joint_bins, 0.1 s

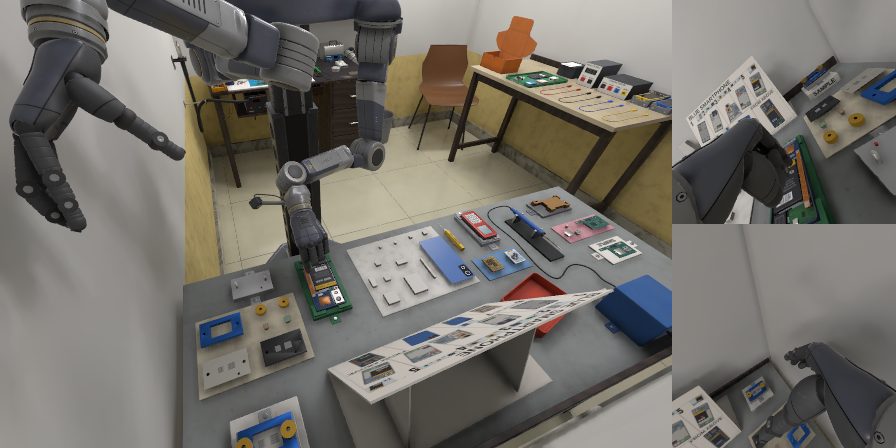R joints -20 102 62 78 -66 -90 13, 613 -332 471, 38 43 -82, 58 -80 -15, 96, tips 15 -12 123, 21 106 124, 4 106 125, -13 107 122, -28 104 102. L joints -33 20 -33 78 -45 -73 73, 462 -116 61, 38 0 -93, -93 -1 -38, 0, tips 21 -44 80, 17 -48 124, 6 -44 74, -10 -40 66, -23 -39 60. Torso joints 631. Base. Camera 933 -218 654, -69 25 -68, 34 94 1

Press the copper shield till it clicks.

128 128 128 128 128 128 128 255 128 128 128 128 128 128 128 128 128 128 128 128 128 128 128 130 128 130 132 135 130 121 0 128 128 128 128 128 128 128 128 128 128 128 128 128 128 128 128 128 128 128
